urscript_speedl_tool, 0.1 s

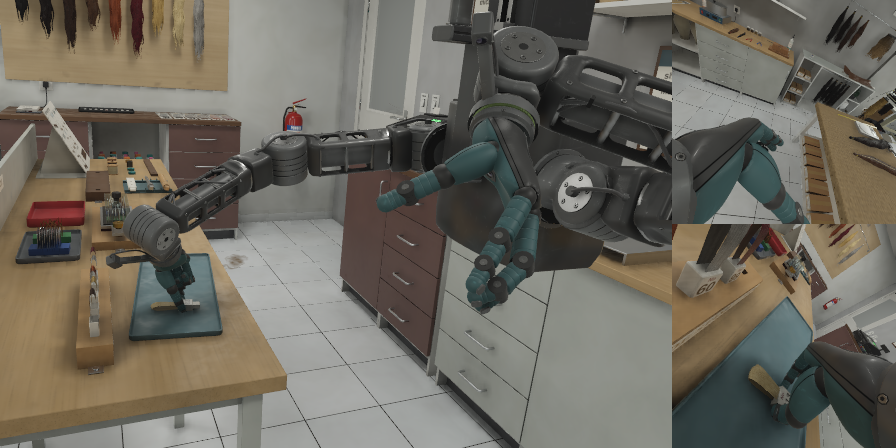R -284 492 1034, 31 95 8, -23 0 97, 12, tips 15 28 124, 16 66 125, 6 44 71, -10 40 62. L 90 132 430, -75 59 -30, -56 -33 76, 96, tips 15 12 123, 21 -106 124, 4 -106 125, -13 -107 122. Base. Camera 512, 2 28 96, 100 -8 0

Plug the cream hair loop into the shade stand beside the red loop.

speedl(in_tool([0.000, 0.015, -0.078, 0.05, 0.54, -0.06]), a=5) # right
rq_move(255) # right
set_thumb([0.000, 0.000, 0.000]) # right
set_index([0.000, 0.000, 0.000]) # right
set_middle([0.000, 0.000, 0.000]) # right
set_ring([0.000, 0.005, -0.015]) # right
speedl(in_tool([0.000, 0.000, 0.000, 0.00, 0.00, 0.00]), a=5) # left
rq_move(0) # left
set_thumb([0.000, 0.000, 0.000]) # left
set_index([0.000, 0.000, 0.000]) # left
set_middle([0.000, 0.000, 0.000]) # left
set_ring([0.000, 0.000, 0.000]) # left
set_base([0.000, 0.000, 0.00])
